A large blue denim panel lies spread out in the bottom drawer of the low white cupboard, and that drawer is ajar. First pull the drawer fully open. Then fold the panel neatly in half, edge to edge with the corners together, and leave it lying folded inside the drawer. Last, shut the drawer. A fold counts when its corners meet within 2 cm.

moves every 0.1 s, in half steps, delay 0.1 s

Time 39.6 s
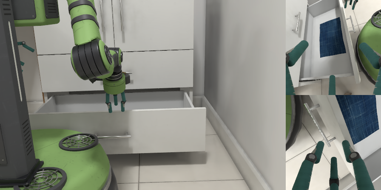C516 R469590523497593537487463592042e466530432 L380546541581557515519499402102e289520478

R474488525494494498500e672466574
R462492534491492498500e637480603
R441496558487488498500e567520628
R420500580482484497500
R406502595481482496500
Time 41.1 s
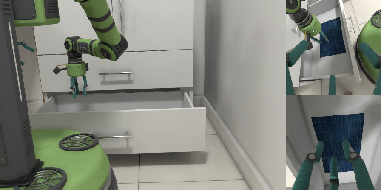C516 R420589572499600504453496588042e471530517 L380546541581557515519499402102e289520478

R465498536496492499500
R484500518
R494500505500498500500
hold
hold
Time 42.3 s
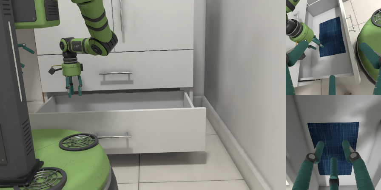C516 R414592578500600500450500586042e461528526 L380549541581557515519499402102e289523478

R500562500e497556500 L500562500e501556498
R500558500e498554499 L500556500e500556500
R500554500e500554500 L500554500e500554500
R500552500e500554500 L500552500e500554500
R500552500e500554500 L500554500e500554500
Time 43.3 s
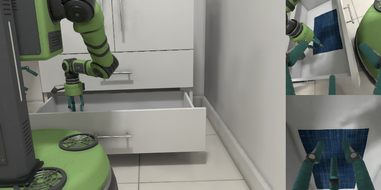C516 R414615578500600500450500586042e460550526 L380573541581557515519499402102e290546478

hold
hold
hold
hold
R500510500
R500522500
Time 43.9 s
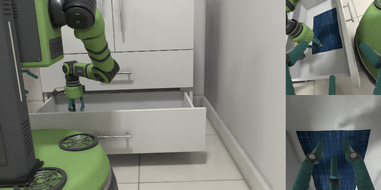C516 R414617578500600500450500586042e461554526 L380575541581557515519499402102e289549478

R498544499
R497564500
R497580500
R499586502
R498576499499498502500
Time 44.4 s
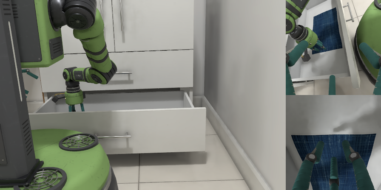C516 R414626578500600500450500586042e458555526 L380575541581557515519499402102e289549478

R498560499
R498542499
R500530500
hold
hold
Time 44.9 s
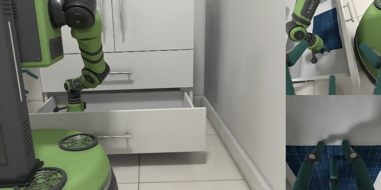C516 R413639578499600499449500586042e451555526 L380575541581557515519499402102e289549478

R501510498
hold
hold
hold
R503508500500500500492
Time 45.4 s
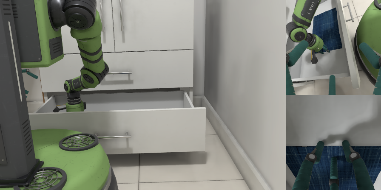C516 R413639578500600500449500586043e451555526 L380575541581557515519499402102e289549478

R504508498500500500490
R504508498500500500490
R505508496500500503490
hold
R505508496499502502496
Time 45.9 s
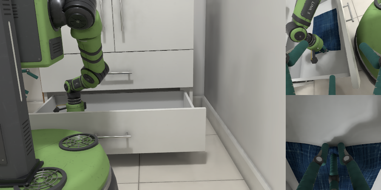C516 R414639579500600500449500586023e451555526 L380575541581557515519499402102e289549478

R505508496
R505508496500500500494
R505508496500500500500
R504506498500500500494
R507506498500500500494
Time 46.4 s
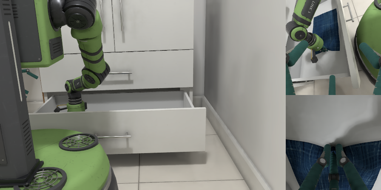C516 R414639578500600500449500586010e452555526 L380575541581557515519499402102e289549478

hold
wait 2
R504504498
R504502498
R507494498
R510486497
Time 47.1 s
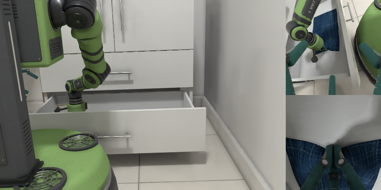C516 R415639579500600500449500586006e452555526 L380575541581557515519499402102e289549478

R516474499
R523466500e533504492
R537468500
R546474499
R546482499
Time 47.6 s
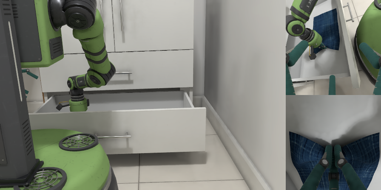C516 R418634578500600500449500586006e458556524 L380575541581557515519499402102e289549478

R534488501
R520494500
hold
hold
hold
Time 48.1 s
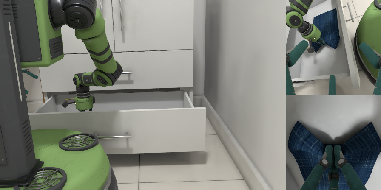C516 R425631578500600500449500586006e464556523 L380575541581557515519499402102e289549478

hold
R514502501
R530506500498502499500
R560510500500502497500
R583512500500504497500
R604512501499502494500
